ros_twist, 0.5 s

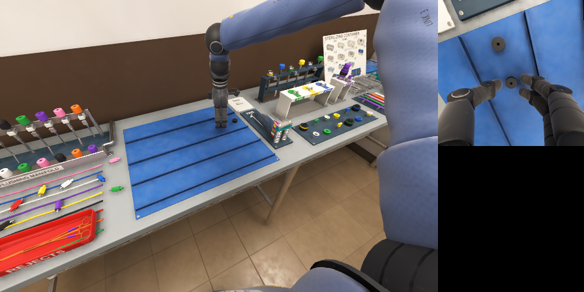R 800 -195 34, 1 0 -100, -99 17 -1, 34, tips 0 -29 177, 15 27 178, -15 28 178. Base. Head -14 44. Camera 136 -25 538, 69 -17 -70, -24 -97 0

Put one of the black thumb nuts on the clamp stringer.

twist: {linear: {x: 0.001, y: 0.000, z: -0.015}, angular: {x: 0.00, y: 0.00, z: 0.00}}
gripper: {position: 0.032}
thumb: {thumb_x: 0.000, thumb_y: 0.004, thumb_z: 0.000}
index: {index_x: 0.000, index_y: -0.005, index_z: 0.000}
middle: {middle_x: 0.000, middle_y: -0.006, middle_z: 0.000}
cmd_vel: {linear: {x: 0.000, y: 0.000}, angular: {z: 0.000}}
head: {pan: 0.00, tilt: 0.00}
